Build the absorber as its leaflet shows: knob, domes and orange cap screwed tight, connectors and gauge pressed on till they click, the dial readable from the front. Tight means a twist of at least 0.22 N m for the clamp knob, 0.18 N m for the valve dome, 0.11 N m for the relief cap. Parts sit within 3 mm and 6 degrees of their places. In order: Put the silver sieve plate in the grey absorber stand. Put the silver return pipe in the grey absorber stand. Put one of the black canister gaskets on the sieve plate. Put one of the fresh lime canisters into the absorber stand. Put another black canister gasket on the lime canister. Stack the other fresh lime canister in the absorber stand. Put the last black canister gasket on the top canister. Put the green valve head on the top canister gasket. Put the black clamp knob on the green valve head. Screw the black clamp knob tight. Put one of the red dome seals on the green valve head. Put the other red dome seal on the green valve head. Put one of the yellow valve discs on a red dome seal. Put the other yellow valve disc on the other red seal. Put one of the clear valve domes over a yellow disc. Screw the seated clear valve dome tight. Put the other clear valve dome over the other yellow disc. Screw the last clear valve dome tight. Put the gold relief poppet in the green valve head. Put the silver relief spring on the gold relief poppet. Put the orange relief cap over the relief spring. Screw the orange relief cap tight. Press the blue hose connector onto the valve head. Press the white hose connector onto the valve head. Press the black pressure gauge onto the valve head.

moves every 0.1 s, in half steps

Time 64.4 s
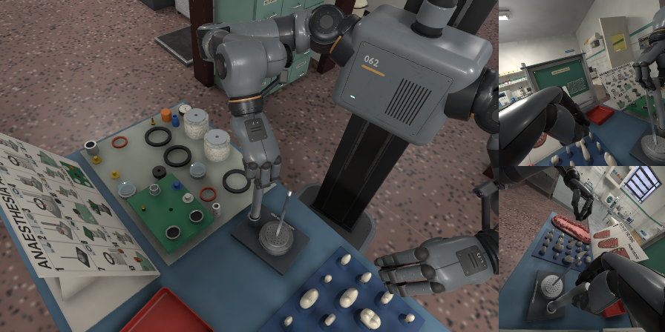C552 R516629351500600502535502406013t517530624i525562624m506558625r486543556e488617452 L566626303445582516578544546000t516462623i524451624m506450624r487449621e673655338

R501516502 Li500498500
R501510502 Li500498500
R500504500t500516495m500493497 Li500498500
Li500498500
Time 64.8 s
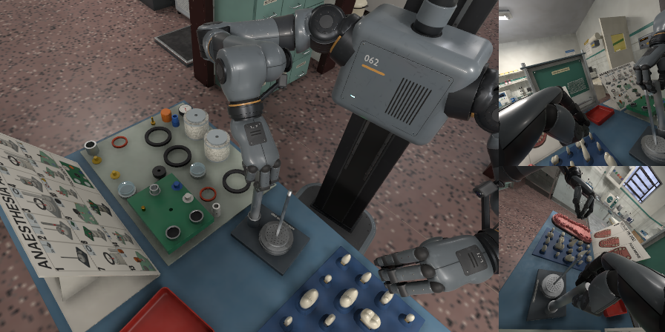C552 R516632351500600502535502406013t517531624i525562624m506559625r486543556e488617454 L566626303445582516578544546000t516462623i524451624m506450624r487449621e673655338

R502500499 Li500498500
Li500498500
R501504502 Li500498500
R500512500 Li500498500
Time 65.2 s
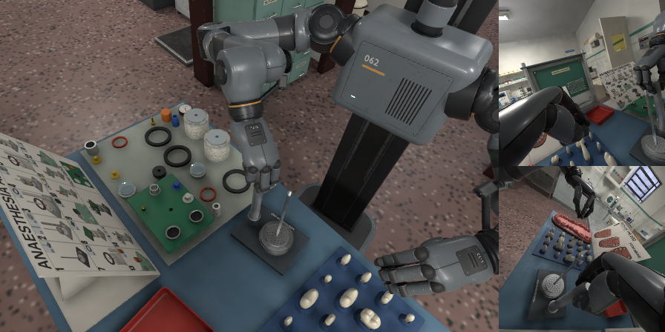C552 R516633351500600502535502406013t516531624i525562624m506559625r486543556e488617454 L566626303445582516578544546000t516462623i524451624m506450624r487449621e673655338

R500520500 Li500498500
R500524500 Li500498500
R501524502t501509498i500495499m500496499 Li500498500
R501518502t500501500i500499500m500499500 Li500498500
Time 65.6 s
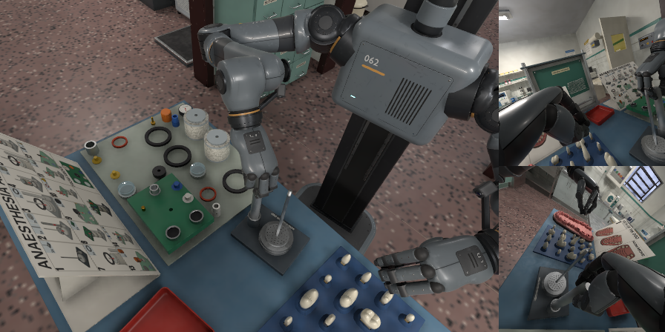C552 R516638351500600502535502406014t516530624i525562625m506559625r486543556e489619455 L566626303445582516578544546000t516462623i524451624m506450624r487449621e673655338

R500510500t500499500i500501500m500501500 Li500498500
Rt500499500i500502500m500502500 Li500498500
R500504500t500498500i500502500m500502500 Li500498500
Rt500498500i500503500m500503500 Li500498500
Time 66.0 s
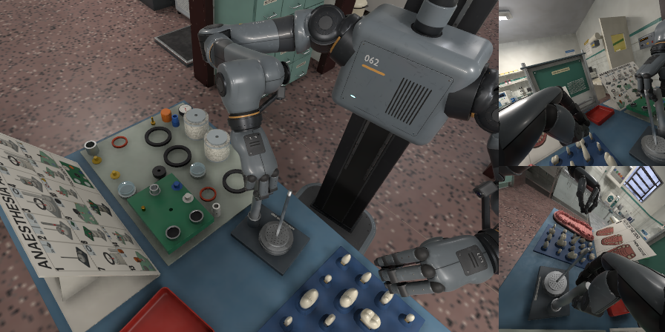C552 R516639351500600502535502406018t516528624i525564625m506561625r486543556e489620455 L566626303445582516578544546000t516462623i524451624m506450624r487449621e673655338

Rt500493499i501507499m500510499r500499503 Li500498500
Rt501489499i501513500m500515499r500499505 Li500498500
Rt501489499i501512500m500514499r500499505 Li500498500
Rm500509500r500499505 Li500498500
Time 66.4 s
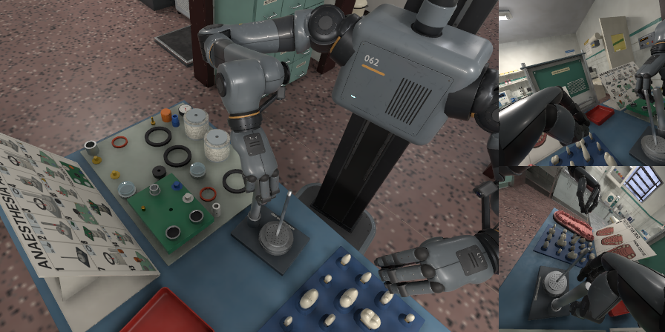C552 R516639351500600502535502406042t517517623i526576625m506576624r487542561e489620455 L566626303445582516578544546000t516462623i524451624m506450624r487449621e673655338

Rt500497500r500499505 Li500498500
Rr500499504 Li500498500
R500490500r500499503 Li500498500
R500478500 Li500498500
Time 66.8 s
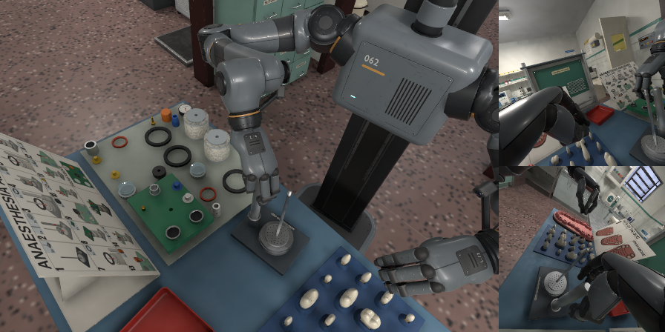C552 R516637351500600502535502406046t517516623i526578625m506578625r487540566e489620455 L566626303445582516578544546000t516462623i524451624m506450624r487449621e673655338

R498454501 Li500498500
R495432503t500499500i500501500m500501500 Li500498500
R468440513503492496500t500493500i501507500m500507500 Li500498500
R432468525506482493500t500488500i501512500m500512500 Li500498500
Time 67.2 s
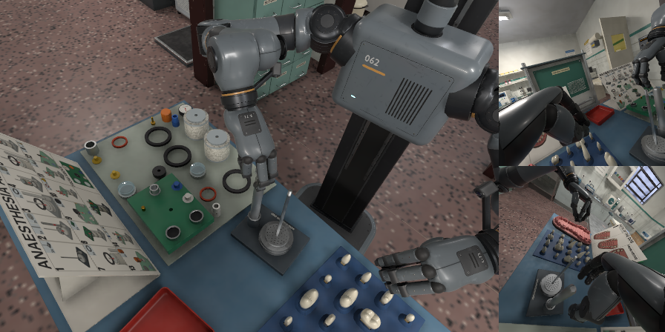C552 R514626352501600502537502407049t517514623i527580625m506580625r487540566e488615453 L566626303445582516577544546000t516462623i524451624m506450624r487449621e673655338

R416500537506476490500t500483500i502516500m500516500 Li500498500
R418526547507472488500t500485501i501513500m500516500 Li500498500
R448550553507470488500t500489500i501509500 Li500498500
R483570559508472489500i501506500 Li500498500
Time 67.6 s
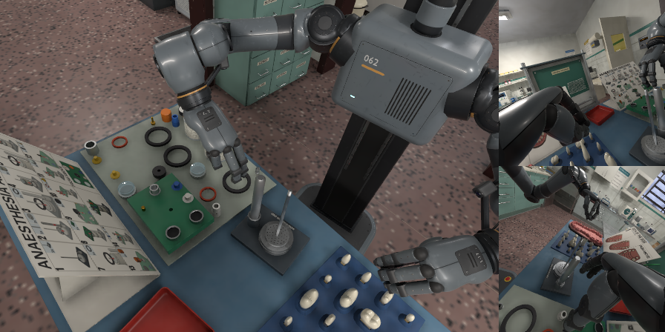C552 R498633364510599509558502419087t517495624i528598625m506599625r487540566e488617459 L566626303445582516578544546000t516462623i524451624m506450624r487449621e673655338

R508582558509474491500 Li500498500
R516586557509474491500t500499500i500501500 Li500498500
R516586552507478492500 Li500498500
R514584544508480494500 Li500498500
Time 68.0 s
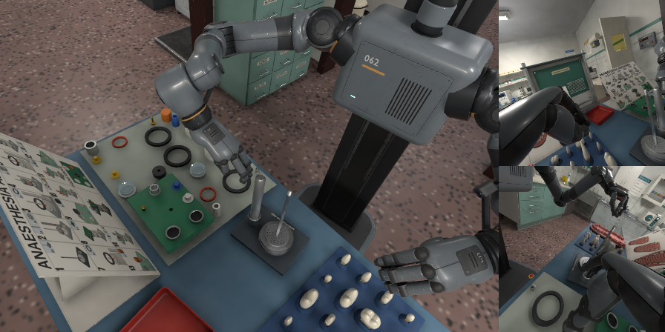C552 R501652376513598516572502430090t517493624i528600625m506600625r487540566e491623467 L566626303445582516578544546000t516462623i524451624m506450624r487449621e673655338

R510574531506486495500 Li500498500
R506564517503492496500 Li500498500
R504550509502496499500 Li500498500
R502538504e503506505 Li500498500
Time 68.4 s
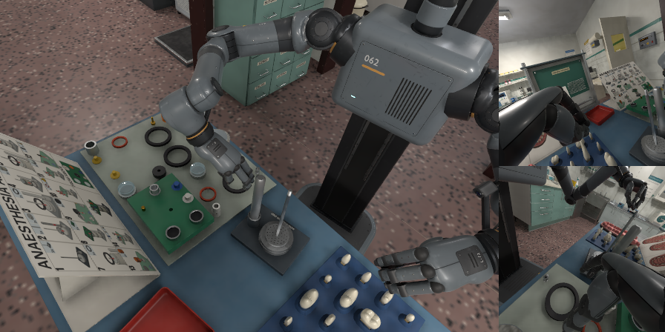C552 R502665380515597520576502435090t517494624i528599625m506600625r487540566e493628470 L566626303445582516578544546000t516462623i524451624m506450624r487449621e673655338

R500520500 Li500498500
R500508500 Li500498500
Li500498500
Li500498500
Li500498500
Li500498500
Li500498500
Li500498500
Li500498500
Ri500501500m500498500 Li500498500
